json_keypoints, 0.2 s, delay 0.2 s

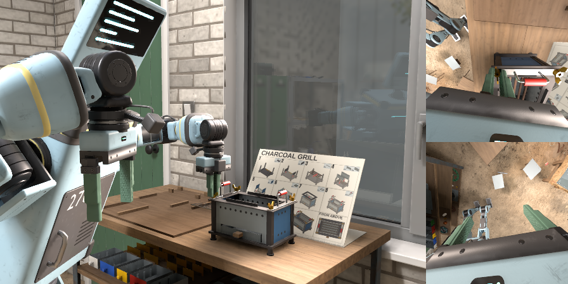R 330 -340 305, 1 0 -100, 0 -100 0, 110. L 347 382 159, -1 0 -100, 64 77 -1, 12. Base. Camera 631 -975 482, -20 97 -11, 98 21 0
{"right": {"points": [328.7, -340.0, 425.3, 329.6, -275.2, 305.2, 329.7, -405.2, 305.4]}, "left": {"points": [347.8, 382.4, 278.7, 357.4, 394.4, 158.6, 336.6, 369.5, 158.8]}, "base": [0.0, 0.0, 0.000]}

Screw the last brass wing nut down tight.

{"right": {"points": [328.7, -340.2, 425.1, 329.7, -275.4, 305.0, 329.8, -405.4, 305.2]}, "left": {"points": [348.2, 381.8, 277.6, 356.2, 382.2, 157.5, 336.2, 381.5, 157.8]}, "base": [0.1, 0.0, 0.000]}
